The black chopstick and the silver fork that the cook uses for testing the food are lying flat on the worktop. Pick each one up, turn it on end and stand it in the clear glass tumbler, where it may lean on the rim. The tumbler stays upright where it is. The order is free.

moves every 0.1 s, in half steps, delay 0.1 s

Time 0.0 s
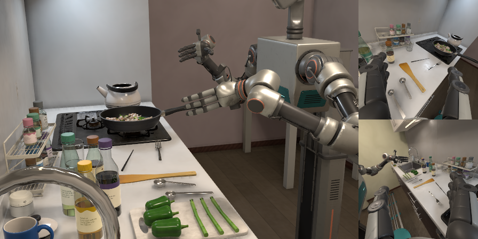C516 R517558738473512404404510528127t500425645i523574647m500574647r477574647e579618808 L516576582420528554553489584126t500576645i523426647m500426647r477426647e631598526

hold
B500504503
B500515511
B500529521
B500541531
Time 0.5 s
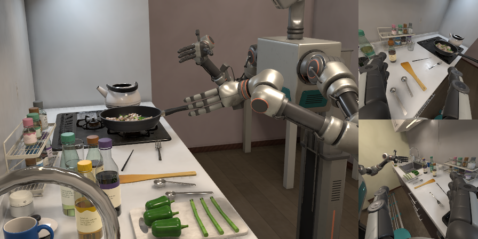C516 R516558730476511403404510525127t500425645i523574647m500574647r477574647e576618800 L520575575419529551550489586126t500576645i523426647m500426647r477426647e638598520

B502551538
B504556542
B505558543
B507555541
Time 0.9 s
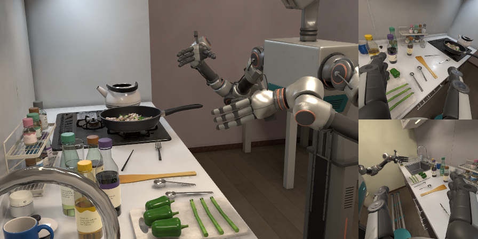C516 R516558689489512401401510512127t500425645i523574647m500574647r477574647e566618769 L540576536413528540539489592126t500576645i523426647m500426647r477426647e663598499

B508548537
B507539531
B506527522
B504514512
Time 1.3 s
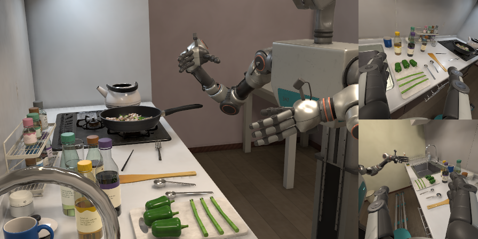C516 R518557661498512401401509503127t500425645i523574647m500574647r477574647e560618748 L555576510410528532530488595126t500576645i523426647m500426647r477426647e679598487

hold
hold
hold
hold
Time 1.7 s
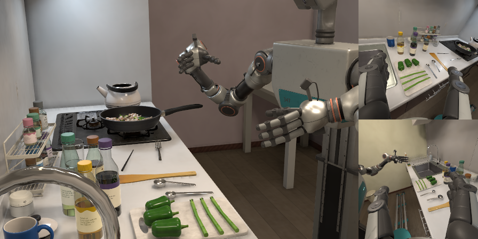C516 R517558660499512401400510502127t500425645i523574647m500574647r477574647e559618743 L556575510409529531529489595126t500576645i523426647m500426647r477426647e682598484

hold
hold
hold
hold
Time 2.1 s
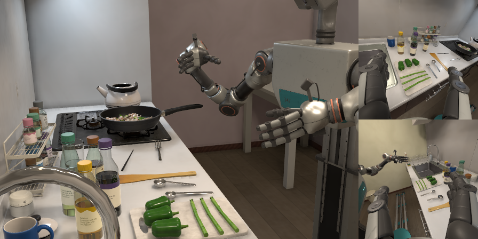C516 R518558658499512401400510502127t500425645i523574647m500574647r477574647e559618743 L556576508409528531529489595126t500576645i523426647m500426647r477426647e682598484

hold
Ri500505498r500505498
Ri500514493r500514493
Ri500523487r500523487
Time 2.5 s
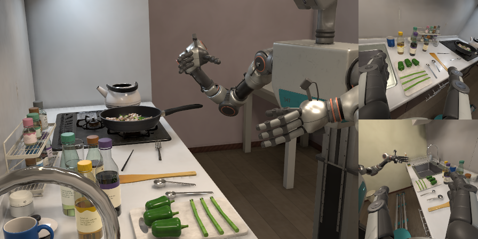C516 R517558659499512401400510502127t500425645i523578645m500574647r477578645e559618743 L556576508409528531529489595126t500576645i523426647m500426647r477426647e682598484

hold
Ri500513491r500513491
Ri500510492r500510492
hold
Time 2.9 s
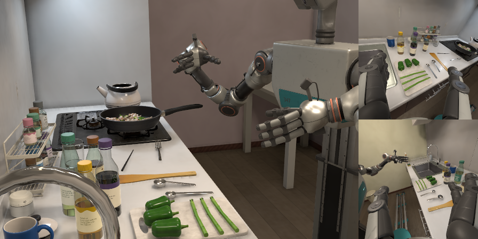C516 R517558659499512401400510502127t500424645i523598633m500574647r477598633e559618743 L556576509409529531529489595126t500576645i523426647m500426647r477426647e682598484

hold
R488518499512498501500t500503500m500498500
R476538500524498504500t500508500m500492500
R468550502528498504500t500512500m500488500
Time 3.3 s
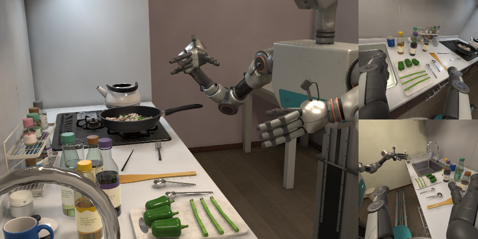C516 R515562659500521402400508502126t500427645i523603629m500571647r477603629e557615745 L556576508409528531529489595126t500576645i523426647m500426647r477426647e682598484

R462554505532496504500t500511500m500489500
R460556505534496504500t500509499m500490499
R462558505534496504500t500507499m500489499
R462560505536496505500t500506500m500489500e480446525
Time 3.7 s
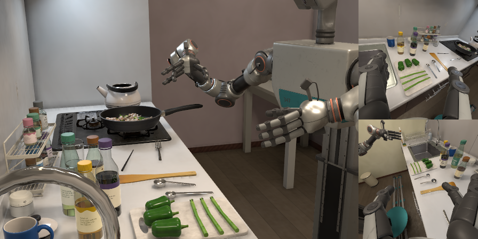C516 R506575660502544410400505500100t500439645i523603629m500556647r477603629e553606750 L556576508409528531529489595126t500576645i523426647m500426647r477426647e682598484

R460560505536496505500t500506500m500488500e478440524
R458562505534496504500t500507500m500487495e475442518
R458562505534496504500t500508500m500488492e473442514
R458564505534496504500t500509500m500488486e471436512
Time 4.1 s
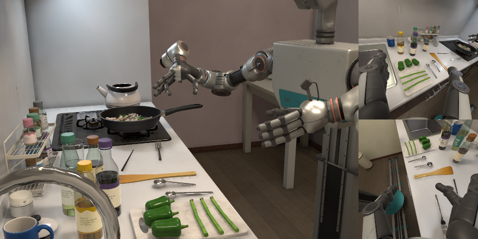C516 R497590661504566425400502497077t500446645i523603629m500540643r477603629e548593754 L556576508409529531529489595126t500576645i523426647m500426647r477426647e682598484

R456566503534496504500t500509499m500489488e467426510
R458566503532496504500t500509496m500489492e469424508
R462564503528498504500t500509493m500489497e468426500
R462566505528498504500t500509490m500491499e465472483
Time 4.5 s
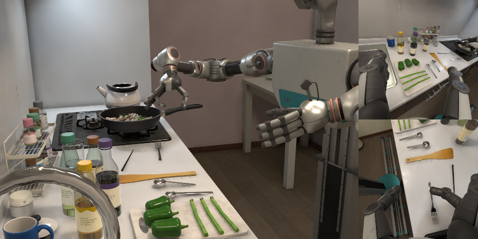C516 R488605662504582443400501494054t500456642i523603629m500527631r477603629e540577755 L556576508409529531529489595126t500576645i523426647m500426647r477426647e682598484

R457572507528496504500t500511486e460526465
R458578503528496504500t500511489m500496499
R460584501528496504500t500509494m500498500
R468582502524496504500t500507498
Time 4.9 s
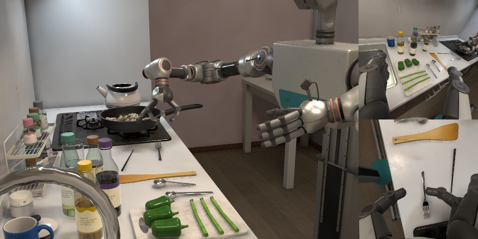C516 R478623664504592461400500490035t500469629i523603629m500521631r477603629e532585746 L556576509409529531529489595126t500576645i523426647m500426647r477426647e682598484

R480574501516498501500t500506500
R490554501508500501500t500507500
R496526502t500504500i500499501m500497499r500499501
Rt500501500i500500501m500499500r500500501
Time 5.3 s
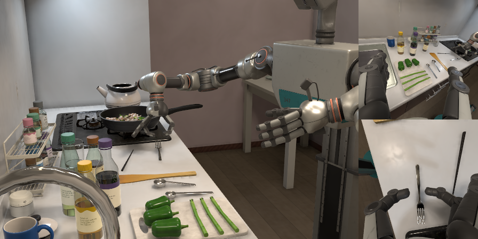C516 R475635664504595468401501489027t500476629i523603629m500520631r477603629e530590742 L556576508409529531529489595126t500576645i523426647m500426647r477426647e682598484

Rm500498499
Rt500504498i500497503m500494497r500497503
R500506498506500500500t500501500i500499500m500500499r500499500
R500520498516500503500t500502500i500501499m500502501r500501499
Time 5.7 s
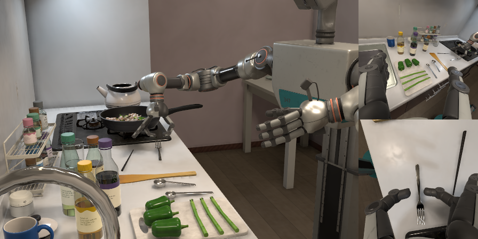C516 R475635664503595470401500489022t500477628i523600631m500516629r477600631e530590742 L556576508409528531529489595126t500576645i523426647m500426647r477426647e682598484

R500534496524500504500
R500544494530500502500i500504496r500504496
R500554494530500502500
R500562496526500504500i500503497r500503497
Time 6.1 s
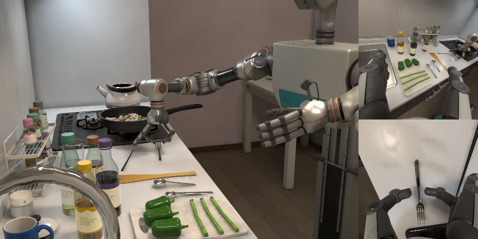C516 R475645664502600490401501490025t500478629i523600631m500520631r477600631e526594735 L556576508409529531529489595126t500576645i523426647m500426647r477426647e682598484

R500556498520500503500i500504497r500504497
R500542500512500501500
R500528500i500503498r500503498
R500518500
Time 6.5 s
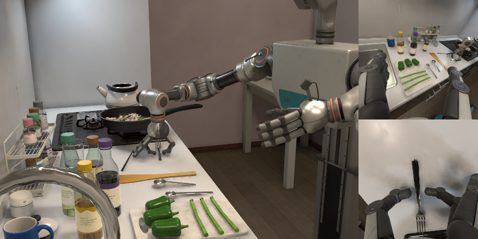C516 R475655664500600500401500490025t500478629i523603629m500520631r477603629e524598731 L556576508409529531529489595126t500576645i523426647m500426647r477426647e682598484

R502512500
R502508500i500499501r500499501
R502508500500500500500t500500501
hold
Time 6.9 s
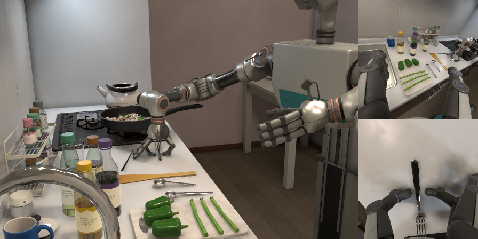C516 R475656664500600500401500490024t500478628i523602629m500520630r477602629e525598731 L557576508409528531529489595126t500576645i523426647m500426647r477426647e682598484

Rm500501501
Rt500504501m500496501
hold
Rt500504501
Rt500503501m500496501
Rm500496501
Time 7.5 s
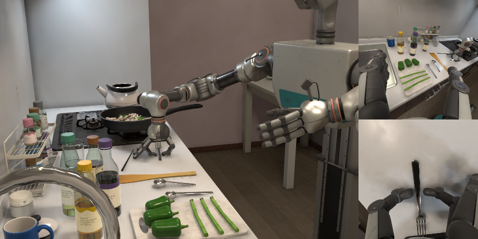C516 R475656664500600500401500490017t500482628i523602629m500516630r477602629e525598731 L557576508409528531529489595126t500576645i523426647m500426647r477426647e682598484

Rt500502501m500496501
Rt500503501m500496501
R498508500t500503501m500496501
Rt500503501m500496501
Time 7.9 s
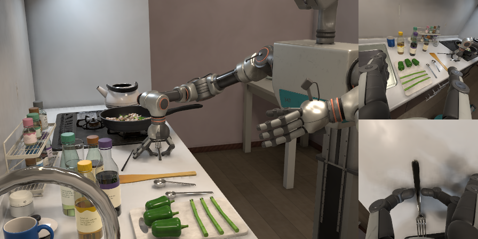C516 R476656664500600500401500490012t500484628i523602629m500512630r477602629e525598731 L557576508409528531529489595126t500576645i523426647m500426647r477426647e682598484

Rt500503501m500496501
R500508500t500500499m500498499
Rt500503498i500498502m500493496r500498502
Rt500506496i500494505m500488493r500494505
Rt500507496i500492507m500488493r500492507
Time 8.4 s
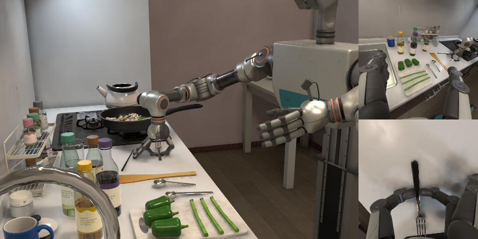C516 R475656664500600500401500490006t500486627i523602630m500509629r477602630e524598731 L557576508409528531529489595126t500576645i523426647m500426647r477426647e682598484

R500500500t500508496m500488493
R502492500500500500500m500488494
R498474500498502502500t500507497i500492506m500491496r500492506
R488450497495508510500t500503499m500495498
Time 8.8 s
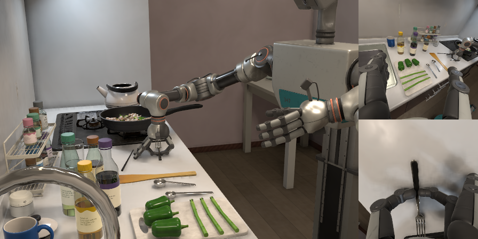C516 R475655664499600500401499490003t500487627i523596635m500507629r477596635e524597732 L556576508409529531529489595126t500576645i523426647m500426647r477426647e682598484

R475434492491512517500t500502500i500499501m500498499r500499501e499484510
R463430485488516523500i500500499r500500499
R453432481486518525500
R441434478484518527500i500502499r500502498
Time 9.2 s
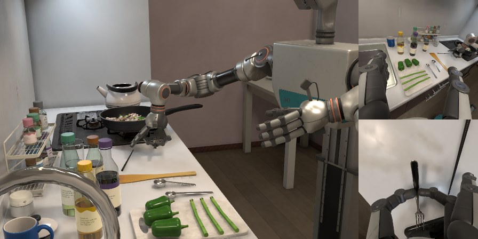C516 R468640661484598494401484501003t500487628i523592637m500507629r477592637e524594733 L556576509409528531529489595126t500576645i523426647m500426647r477426647e682598484

R436438473484518527500i500501500r500501499
R432440471484518527500
R430442467482516527500i500500499
R428446465482516527500i500503497
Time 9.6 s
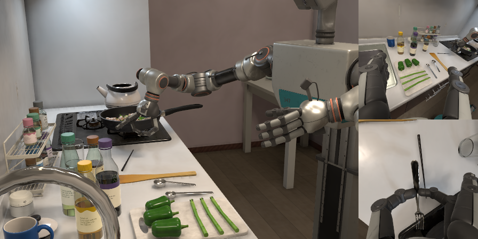C516 R455628656466593486407468515003t500487628i523594636m500507629r477593636e521593731 L556576508409529531529489595126t500576645i523426647m500426647r477426647e682598484

R424448464482516527500e483512465
R421450462480516527500
R419454462480514525500
R419456462480514525500
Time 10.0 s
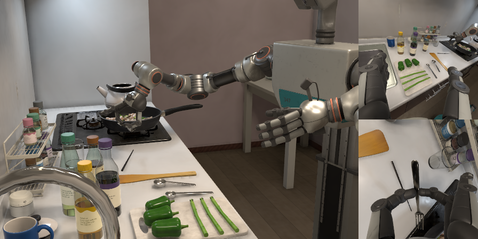C516 R435614647444580478419453534003t500487628i523592638m500507629r477593637e516594721 L556576508409529531529489595126t500576645i523426647m500426647r477426647e682598484

R419458460478514526500
R417460460478514526500
R415464460478514526500e484516445
R415468458478514526500
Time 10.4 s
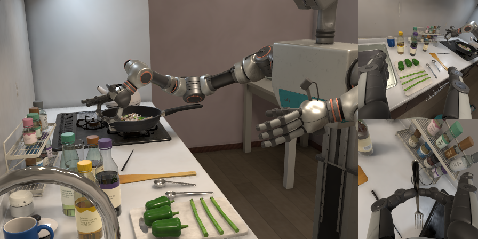C516 R416604638428564473433446551003t500487628i523592638m500507629r477593637e511596709 L556576509409529531529489595126t500576645i523426647m500426647r477426647e682598484

R417474458476512526500
R417478458476512526500
R421484460476512526500
R430492465480508523500
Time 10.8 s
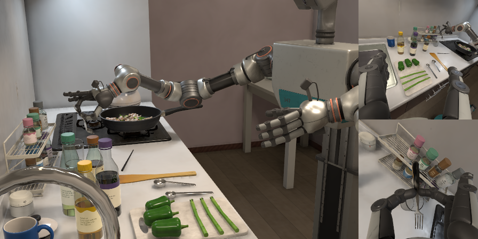C516 R397598628415544471448446566003t500487628i523592638m500507629r477593637e508597695 L556576508409529531529489595126t500576645i523426647m500426647r477426647e682598484

R452498474487506515500
R479502488493504508500
R496502498
R502500500500500502500t500503499m500497499r500501500
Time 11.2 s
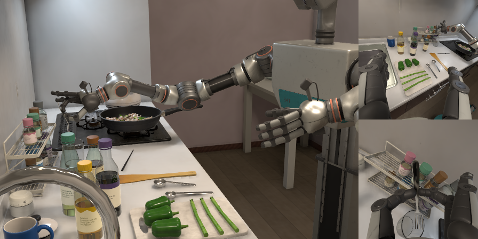C516 R388597624411534470456447573003t500487628i523592638m500507629r477593637e506597689 L556576508409529531529489595126t500576645i523426647m500426647r477426647e682598484

hold
R498514500e504510494
R496542498504498502500
R496564498506498502500
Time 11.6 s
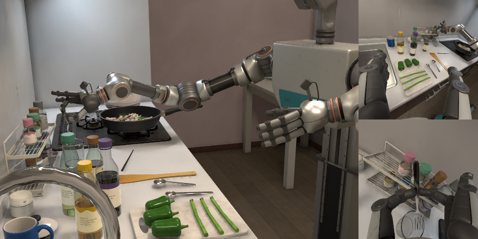C516 R388599624411533470456447572002t500488629i523592638m500507630r477594636e507599689 L556576508409529531529489595126t500576645i523426647m500426647r477426647e682598484

R498572504t500503498m500496498r500501499
R499572508
R501568508
R502556504r500499500
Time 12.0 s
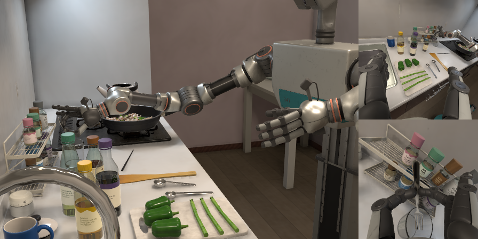C516 R388615625411533470456445571002t500488629i523592638m500507630r477594636e510603689 L556576508409529531529489595126t500576645i523426647m500426647r477426647e682598484

R500538502
R500522502
hold
hold
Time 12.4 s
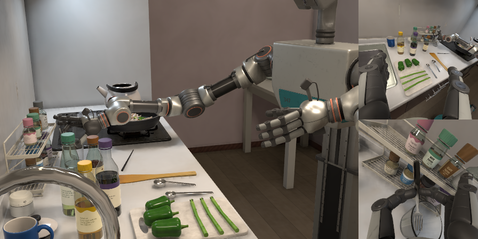C516 R388622625410533470456445571003t500488628i523592638m500508630r477593636e510605688 L556576508409528531529489595126t500576645i523426647m500426647r477426647e682598484

hold
hold
R500502498t500501500i500503498m500497499
R500502496t500500501i500501500m500499499
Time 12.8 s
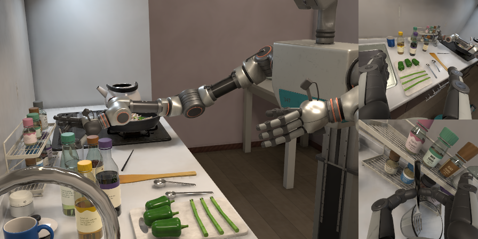C516 R388622625411533470456445571003t500489627i523592638m500508631r477593636e510605688 L556576508409529531529489595126t500576645i523426647m500426647r477426647e682598484

Rt500499500m500501499
Rt500497500m500502499
R498502498t500496500i500499501m500502499
Rt500496501i500500501m500503500
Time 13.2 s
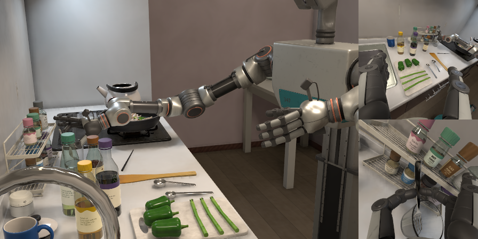C516 R388623625411533470456445571005t500487627i523593637m500510631r477593636e510605688 L556576508409528531529489595126t500576645i523426647m500426647r477426647e682598484

R500500498t500492501i500503498m500509500r500503498
Ri500506495m500509500r500506496
Ri500505496r500507495
Ri500504496r500506495
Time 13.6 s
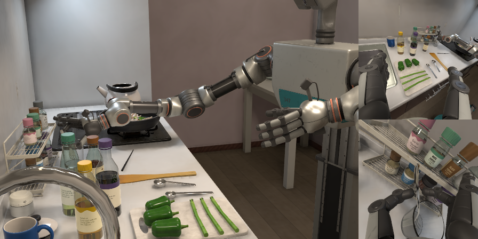C516 R388623624411533470456445571019t500481628i523595636m500518631r477597634e510605688 L556576508409528531529489595126t500576645i523426647m500426647r477426647e682598484

Ri500504497r500504497
R504498502r500503498
R525490510502498500500t500499501i500505496
R551482518502498498500e525530548
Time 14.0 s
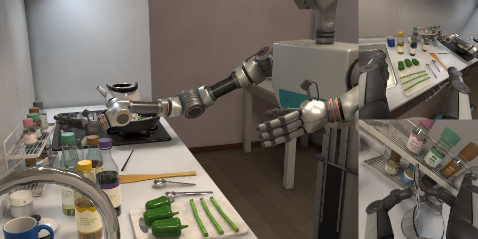C516 R389623625411534470456445571024t500479628i523597634m500520631r477603629e511606690 L556576508409529531529489595126t500576645i523426647m500426647r477426647e682598484

R568476525505494490500i500504496e525520564
R576472528509488481500i500503497r500501499e515496571
R569478523514484475500i500503497
R555486518514482471500i500503498
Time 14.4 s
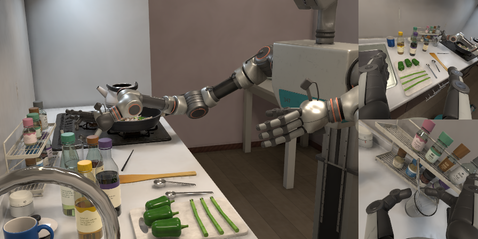C516 R404617630416543467447446565024t500478629i523599632m500520631r477601630e515607704 L556576509409528531529489595126t500576645i523426647m500426647r477426647e682598484

R545488515514480469500
R541490515514480469500i500504497
R539492515514480469500i500502498
R539494515512480469500
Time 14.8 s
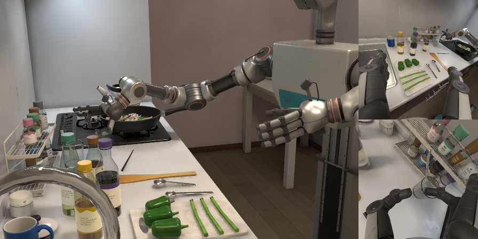C516 R415615633433564462427454550024t500478629i523603629m500520631r477601630e513599710 L556576508409528531529489595126t500576645i523426647m500426647r477426647e682598484

R541496517512480469500
R541498515512480471500i500502498
R543498515510478471500i500503497
R545500517510478469500
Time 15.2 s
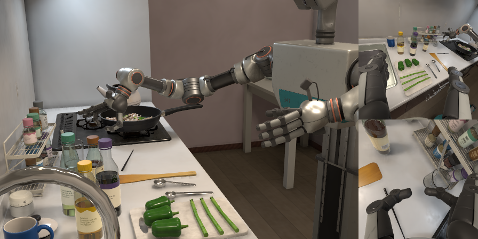C516 R425615637455580461412467534024t500478629i523600631m500520631r477601630e511594711 L556576508409528531529489595126t500576645i523426647m500426647r477426647e682598484

R545508517510478469500
R547514515508478471500e495494492
R549530518506478470500e499504492
R547546517506478470500
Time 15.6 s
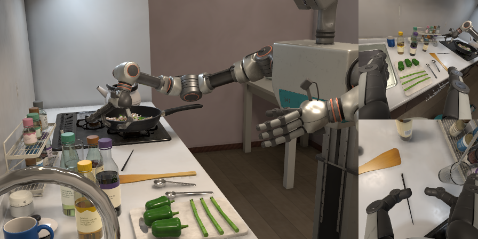C516 R436618641481590461402487517024t500478629i523600631m500520631r477601630e510593710 L556576508409528531529489595126t500576645i523426647m500426647r477426647e682598484

R533560512506484478500
R518564507503492488500
R508540503
R504514500
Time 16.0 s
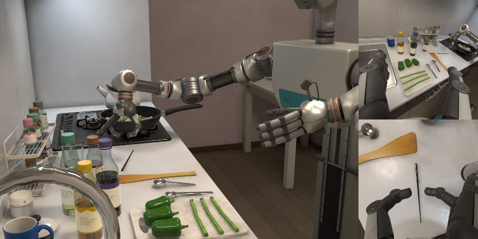C516 R442630643497593462400500507024t500478629i523600631m500520631r477601630e511596710 L556576508409529531529489595126t500576645i523426647m500426647r477426647e682598484

hold
hold
R498516500512500499500
R498534500522500498500
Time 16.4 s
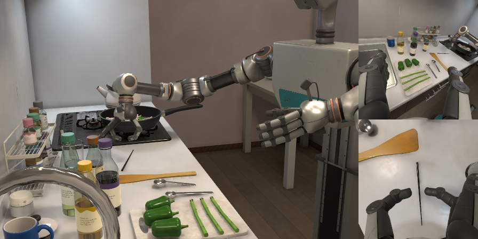C516 R443631643497593464400500507024t500478629i523600631m500520631r477601630e511596709 L556576508409528531529489595126t500576645i523426647m500426647r477426647e682598484

R500544498528500498500
R500550498532500498500
R500556500532500498500
R500562500530500498500
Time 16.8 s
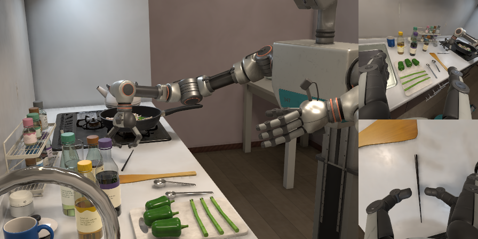C516 R443642643499599485400500507024t500478629i523600631m500520631r477601630e508595702 L556576508409529531529489595126t500576645i523426647m500426647r477426647e682598484

R500562500522500500500
R500552500514500501500
R500536500
R500520500
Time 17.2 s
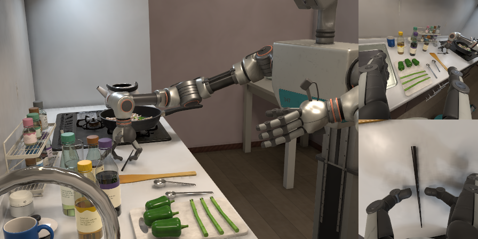C516 R443655644500600500400500507024t500478629i523600631m500520631r477601630e508597696 L556576508409529531529489595126t500576645i523426647m500426647r477426647e682598484

R500510500
Ri500502498
hold
Ri500503498
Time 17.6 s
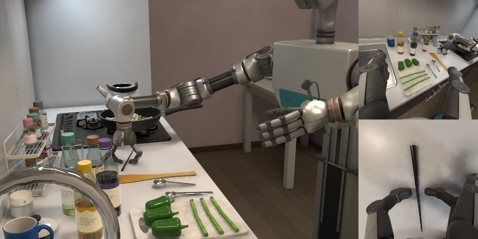C516 R443656644499600500400499507024t500479628i523600631m500520630r477601630e508597696 L557576508409528531529489595126t500576645i523426647m500426647r477426647e682598484

Rt500502501m500498501
Rt500504501m500496501
hold
Rt500504500m500495500
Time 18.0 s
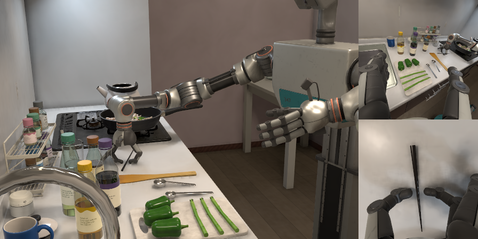C516 R443656644499600500400499507018t500481629i523603629m500517630r477601630e508597696 L557576508409528531529489595126t500576645i523426647m500426647r477426647e682598484

Rt500503500m500495500
Rt500503500m500495500
Rm500496501
Rt500503501m500496501
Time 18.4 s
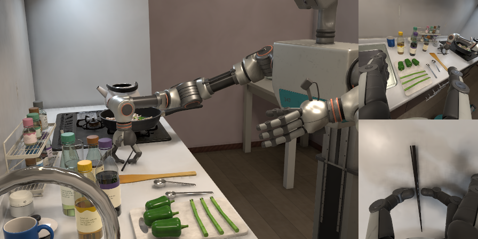C516 R443656644499600500400499507010t500484628i523603629m500511630r477601630e508597696 L557576508409528531529489595126t500576645i523426647m500426647r477426647e682598484

Rt500503501m500496501
Rt500504501m500496501
Rt500504500m500495500
Rt500504500
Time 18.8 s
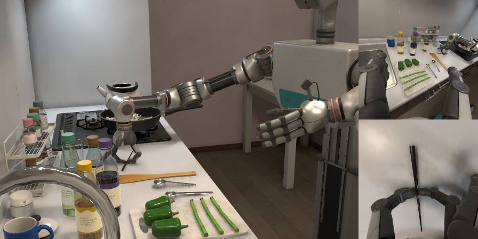C516 R443656644499600500400499507002t500488629i523603629m500507631r477601630e508597696 L557576508409528531529489595126t500576645i523426647m500426647r477426647e682598484

Rt500500499i500499501m500498498r500501499
Rt500501498i500496504m500496497r500499501
Ri500494505r500498502
R498494500t500503499i500494505m500495498r500497502
R496480502500502500500i500496503r500497503e500500500
